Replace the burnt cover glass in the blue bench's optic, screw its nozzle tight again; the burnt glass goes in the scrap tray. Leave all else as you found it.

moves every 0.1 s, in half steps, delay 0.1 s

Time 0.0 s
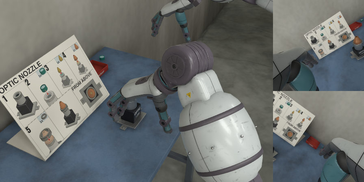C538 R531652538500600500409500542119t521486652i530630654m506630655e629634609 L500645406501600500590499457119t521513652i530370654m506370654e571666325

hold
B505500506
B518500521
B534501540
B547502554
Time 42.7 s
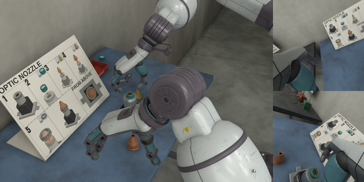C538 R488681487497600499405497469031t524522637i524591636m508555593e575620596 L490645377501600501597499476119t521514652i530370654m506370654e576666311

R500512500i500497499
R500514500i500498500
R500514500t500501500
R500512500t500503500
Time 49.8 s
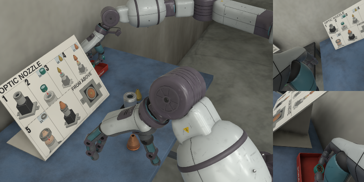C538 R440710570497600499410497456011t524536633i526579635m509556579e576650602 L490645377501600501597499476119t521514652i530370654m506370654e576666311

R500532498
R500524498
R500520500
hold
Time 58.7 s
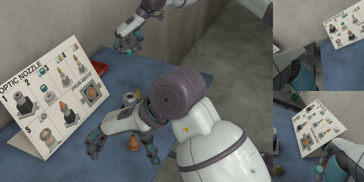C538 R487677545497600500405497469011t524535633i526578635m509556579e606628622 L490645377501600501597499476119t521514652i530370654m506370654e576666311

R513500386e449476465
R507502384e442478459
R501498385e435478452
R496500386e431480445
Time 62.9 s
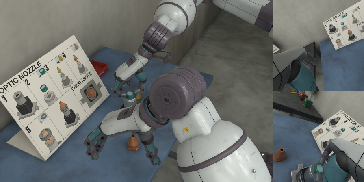C538 R488688487497600499405497469013t525534633i526580635m509556579e573624596 L490645377501600501597499476119t521514652i530370654m506370654e576666311

R500490500t500493500i499508500m500499504
R500478500t500490500i499513499m500499508
R500464502t500494500i499509499m500498509
R502456509t500499500i500503500m500500508
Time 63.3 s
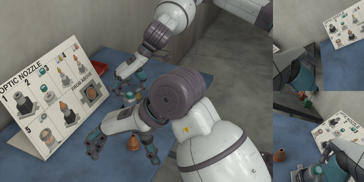C538 R488686487497600499405497469024t525527633i525588635m509554583e574624596 L490645377501600501597499476119t521514652i530370654m506370654e576666311

R508456529m500500506e524478518
R514464553500500498500e539482534
R518480578e554494550
R523492592m500501501e562508558
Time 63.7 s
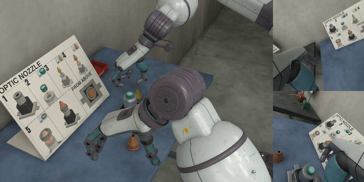C538 R489678493497600500405497469026t525526633i525591635m509554592e578620600 L490645377501600501597499476119t521514652i530370654m506370654e576666311

R525514603500500498500e569520564
R525532601501500496500e570526562
R518560578
R513582548
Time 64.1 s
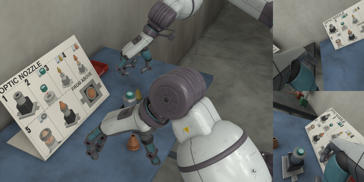C538 R494680512498600500405498469027t525526633i525591635m509555593e591623612 L490645377501600501597500476119t521514652i530370654m506370654e576666311

R505582522500500498500
R500566508e499526504
R500536500
hold
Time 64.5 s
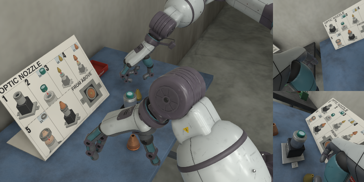C538 R496696519500600500405500469027t525526633i525591635m509555593e595631616 L490645377501600501597499476119t521514652i530370654m506370654e576666311

hold
hold
hold
Rt500499501i500501502m500500501
Rt500495509i500508511m499500512
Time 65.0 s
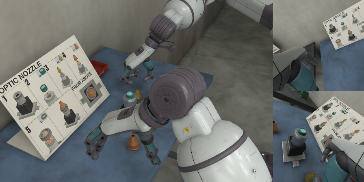C538 R496696519500600500405500469027t525526633i525591635m509555593e595631616 L490645377501600501597499476119t521514652i530370654m506370654e576666311

Rt500481518i502522518m498515539
Rt501471518i507532515m499541554
Rt498469509i507523507m501564544
Rt497480501i506509501m502554520
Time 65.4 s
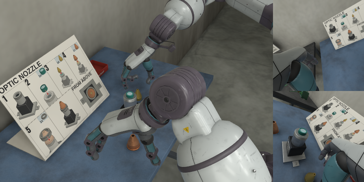C538 R496696518500600500405500469081t525501653i529622655m507582644e595631616 L490645377501600501597499476119t521514652i530370654m506370654e576666311

Rt497491498i503505499m502534504
Rm501516500
Rt499499500
hold
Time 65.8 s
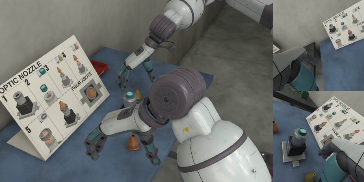C538 R496696518500600500405500469119t522487652i533628654m509629655e595631616 L490645377501600501597499476119t521514652i530370654m506370654e576666311

hold
R500516502t500508501i500497500m500496499
R500534502t500511501i500493500m500493499
R500552502t500513501i500491500m500491500
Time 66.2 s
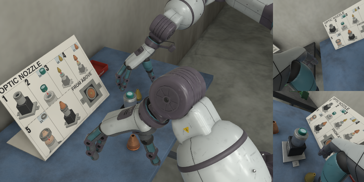C538 R496697519500600500405499469119t521488652i533626655m509629655e595632616 L490645377501600501597499476119t521514652i530370654m506370654e576666311

R498554501t500510501i500493499m500490500
R500550502i500493499m500489500e493520496
R500542500500500500500i500492500m500489500
R500532500t500501498i501490500m500490500
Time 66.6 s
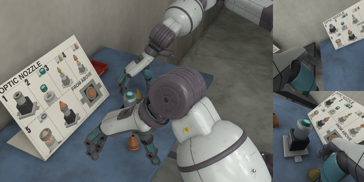C538 R496708519500600500405500469090t521503655i533613655m509614654e594637616 L490645377501600501597499476119t521514652i530370654m506370654e576666311

R500526500t500504499i501490500m500490500
Rt500508500i500490500m500489500
Rt500510500i500490500m500489500
R500500500t500511500i500489500m500489500
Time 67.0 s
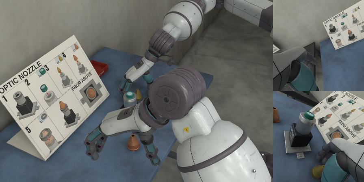C538 R496712519500600500405500469072t521509653i534600655m509601654e593639616 L490645377501600501597499476119t521514652i530370654m506370654e576666311

Rt500510500i500495500m500495500
Rt500510500i500496500m500495500
Rt500499500m500499500
Rt500502499i500494499m500496499
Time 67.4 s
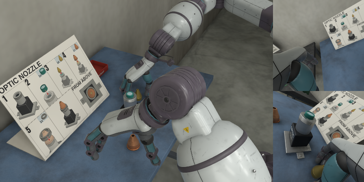C538 R496712519500600500405500469051t521521653i534592655m509592654e593639616 L490645377501600501597499476119t521514652i530370654m506370654e576666311

Rt500502500i500497500m500498500
Rt500506500i500495500m500495500
Rt500508500i500493500m500492500
Rt500510500m500490500
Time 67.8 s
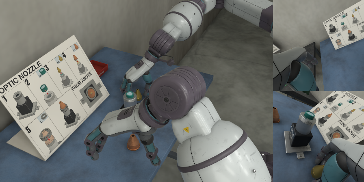C538 R496712519500600500405500469045t521523653i534588655m509589654e593639616 L490645377501600501597499476119t521514652i530370654m506370654e576666311

Rt500511500i500495500m500496500
Rt500510500i500495500m500496500
Rt500500499i499500500m500499500
Rt501504498i499497499m500496499
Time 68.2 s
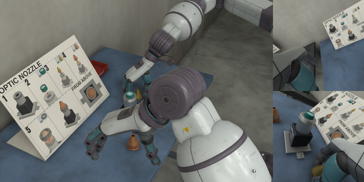C538 R496712519500600500405500469029t521533654i534581655m509581654e593639616 L490645377501600501597499476119t521514652i530370654m506370654e576666311

Rt501510497i499494498m500494498
Rt501514497i499493498m500493497
R500492500
R500482500t501514497i499492498m499493498
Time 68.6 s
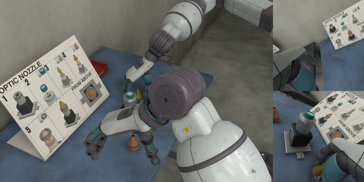C538 R496712519500600500405500469027t522533653i534581654m509579654e593639616 L490645377501600501597499476119t521514652i530370654m506370654e576666311

R500466500t501512498i499493499m500494499
R500454500t500509498i500495499m500495499e501472496
R500438500t501510498m500495498
R500426498t501512497i499494498m500494497
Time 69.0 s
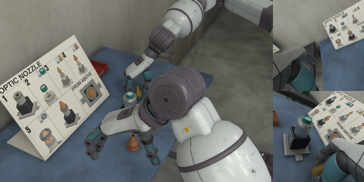C538 R496705519500600500405500469027t521533653i534580655m509579655e594635616 L490645377501600501597499476119t521514652i530370654m506370654e576666311

R501416496t501514497i499493498
R498404491m500493497e502454492
R494400482e490446481
R491398467e483444475
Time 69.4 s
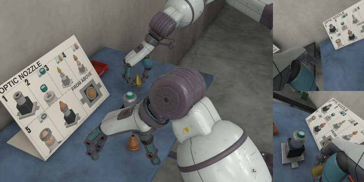C538 R496688518500600500405500469026t522533653i534580654m509579654e595626615 L490645377501600500597499476119t521514652i530370654m506370654e576666311

R488412446e466452463
R486434427e452458452
R483462416e443468445
R483488414e442478443
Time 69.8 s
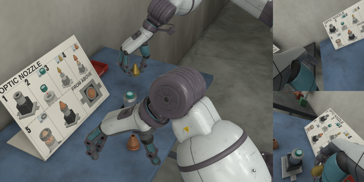C538 R494673509500600500405500469026t522533653i534580654m509579654e589619609 L490645377501600500597499476119t521514652i530370654m506370654e576666311

R482500420
R486508429500500500500
R491514444
R493522459
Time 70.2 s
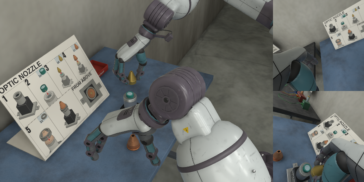C538 R490672491501600500405501469026t522533653i534580654m509579654e576617597 L490645377501600500597499476119t521514652i530370654m506370654e576666311

R495526476e483504484
R498526489
R499516498
hold
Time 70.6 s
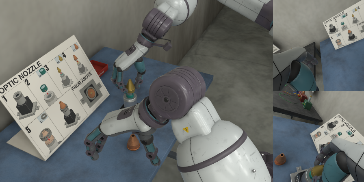C538 R489677486500600500405500469026t522533653i534580654m509579654e574618595 L490645377501600501597499476119t521514652i530370654m506370654e576666311

R500500500
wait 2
R500500500
R498504501
R498508501
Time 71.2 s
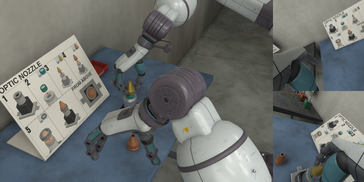C538 R489678486500600500405500469026t522533653i534580654m509579654e574618595 L490645377501600501597499476119t521514652i530370654m506370654e576666311

R498510501
R500510500
R500510500
R500510500
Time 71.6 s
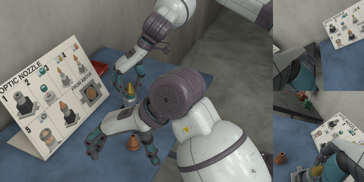C538 R489680487500600500405500469026t522533653i534580654m509579654e574620595 L490645377501600501597499476119t521514652i530370654m506370654e576666311

R500510500
R500510500
R500510500
R500510500
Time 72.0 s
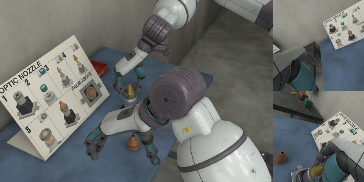C538 R489682487500600500405500469026t522533653i534580654m509579654e573621595 L490645377501600501597499476119t521514652i530370654m506370654e576666311

hold
R500498500
hold
R500500500
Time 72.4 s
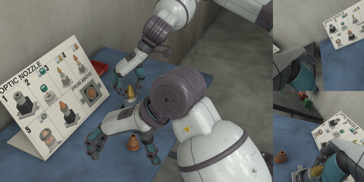C538 R489682487500600500405500469026t522533653i534580654m509579654e573621595 L490645377501600501597499476119t521514652i530370654m506370654e576666311

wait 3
Rt501508498i499496499m500497499
Rt500501500i500499500m500499500
Rt500499500i500501500m500501500
hold
Rt500499500i500501500m500501500
R500498500i500501500m500501500
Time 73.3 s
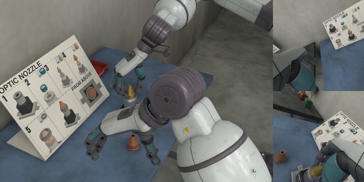C538 R489682487500600500405500469030t522531653i534581655m509580654e573621595 L490645377501600501597499476119t521514652i530370654m506370654e576666311

R500488500t500496500i500505500m500505500
R500474500t500493500i500509500m500511500
R501456496t500491500i499511500m500513500
R501446488
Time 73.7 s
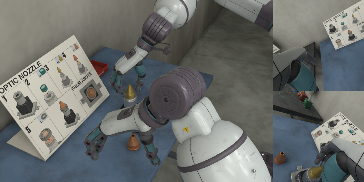C538 R489679487500600500405500469043t521525653i534589655m509589654e573620595 L490645377501600501597499476119t521514652i530370654m506370654e576666311

R502444464t500497500e488466472
R505452437e478458456
R507468409i500501500
R506486395
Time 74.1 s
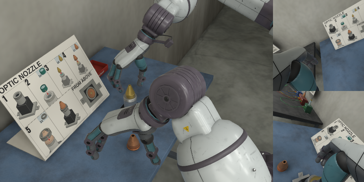C538 R490668476500600500405500469053t521521653i533594655m509595654e570612587 L490645377501600500597499476119t521514652i530370654m506370654e576666311

R506510388e448488418
R506534395e451500423
R508564414e455516432
R507588438e462538454
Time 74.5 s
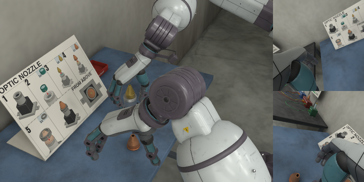C538 R491672457501600500405501469054t521521653i533595655m509595654e562611575 L490645377501600500597499476119t521514652i530370654m506370654e576666311

R502600464e470546470
R502600482e478550487
R501582494e485542492
R502560499
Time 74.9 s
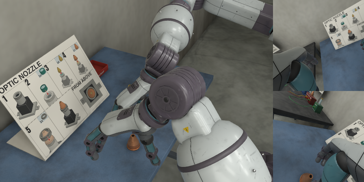C538 R492693450501600500405501469054t521521653i533595655m509595654e555621567 L490645377501600500597499476119t521514652i530370654m506370654e576666311

R500532500
R500512500
hold
hold
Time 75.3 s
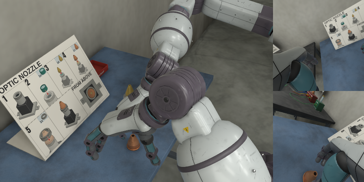C538 R492697450500600500405500469054t521521653i533595655m509595654e554624567 L490645377501600501597499476119t521514652i530370654m506370654e576666311

hold
R500514500
R500530502
R500544502
R500546502e495520497
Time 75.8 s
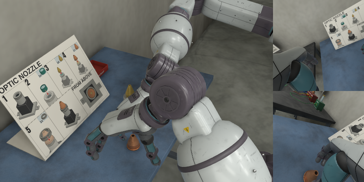C538 R492701450500600500405500469054t521521653i533595655m509595654e553627567 L490645377501600501597499476119t521514652i530370654m506370654e576666311

R500544500
R500538498
R500530500
R500520500
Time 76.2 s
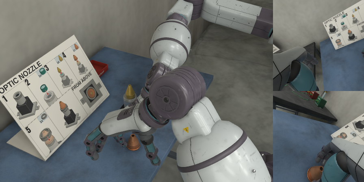C538 R492708450500600500405500469054t521521653i533595655m509595654e552630567 L490645377501600501597499476119t521514652i530370654m506370654e576666311

R500510500
R500504500
hold
hold
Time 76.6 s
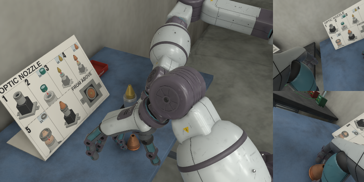C538 R492711450500600500405500469054t521521653i533595655m509595654e552632567 L490645377501600501597499476119t521514652i530370654m506370654e576666311

Rt500504500i500497500m500497500
Rt500507500i500493500m500493500
Rt500510500i500490500m500491500
Rt500510500i500490500m500490500
Rt500503500i500499500m500499500
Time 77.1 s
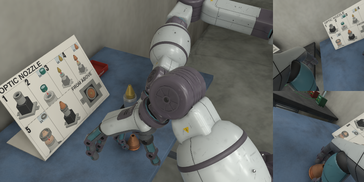C538 R492711450500600500405500469038t521529653i534586655m509587654e552632567 L490645377501600501597499476119t521514652i530370654m506370654e576666311

Rt501507498i500498499m499499499
Rt501513497i499496499m499496498
Rt501513497i499494499
R500494500t501514497i499491498m500492498
R500482500
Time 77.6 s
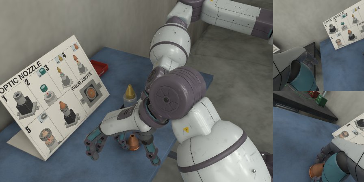C538 R492711450500600500405500469035t522531653i534586655m509587654e552632567 L490645377501600501597499476119t521514652i530370654m506370654e576666311

R500466500
R500452500e506464499
R500438500
R500424500
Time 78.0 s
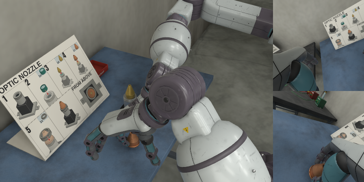C538 R492704450500600500405500469034t522531653i534585654m509586654e553626567 L490645377501600501597499476119t521514652i530370654m506370654e576665311

R500414500
R498402501e515442499
R498394508
R500390518
